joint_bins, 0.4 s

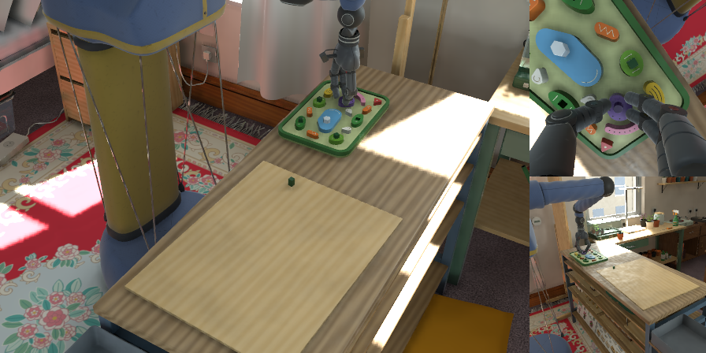R joints 94 -6 -112 101 -68 0 54, 553 248 49, 0 0 -100, -79 61 0, 22, tips 0 -22 177, 15 20 178, -15 25 178. Torso joints 788. Base. Camera 1455 -1329 1185, -47 62 -63, 79 61 1

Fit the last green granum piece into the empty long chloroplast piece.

132 130 132 132 125 131 129 35 128 128 128 128 128 128 128 124 128 128 128 128 128
